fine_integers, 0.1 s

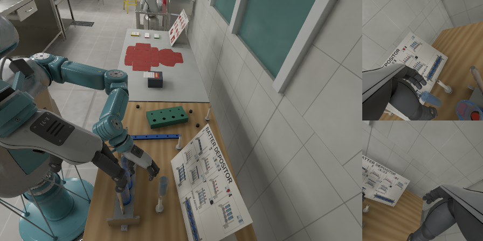R 553 -250 542, 0 0 -100, 100 0 0, 96, tips 15 -12 123, 21 106 124, 4 106 125. L 574 -43 210, 1 0 -100, -100 4 -1, 54, tips 15 -12 125, 24 -81 125, 7 -82 125. Base. Camera 707 -406 856, -4 73 -69, 98 16 11
55313,-24960,54240,-22199,-22197,-55,9600,1503,-1201,12308,2121,10563,12425,404,10632,12533,57370,-4262,20981,-21630,22598,-118,5426,1480,-1225,12458,2420,-8110,12542,680,-8192,12530,0,0,0

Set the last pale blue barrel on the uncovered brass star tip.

55303,-24958,54252,-22196,-22199,-56,9600,1500,-1198,12309,2123,10560,12426,402,10630,12534,59705,-2788,19505,-23349,20828,-94,5431,1488,-1193,12457,2418,-8133,12543,676,-8215,12534,-6,-2,0
